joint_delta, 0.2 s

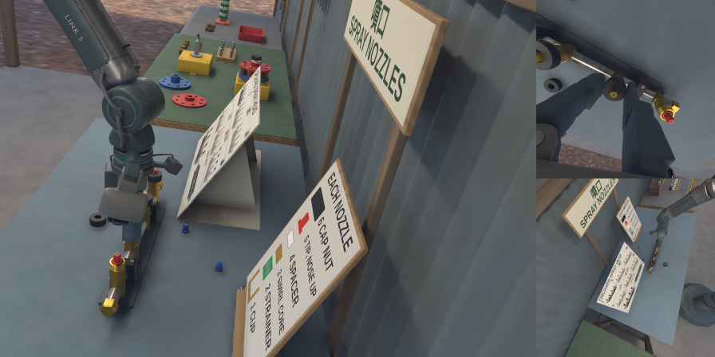R joints 32 66 75 -1 39 151, 592 -354 916, 0 -2 -100, -3 -100 2, 33. Torso joints 373. Base. Camera 580 -1077 1460, 29 83 -48, 96 -24 16

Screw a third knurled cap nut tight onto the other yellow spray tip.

R501498505507498579483 B500500500
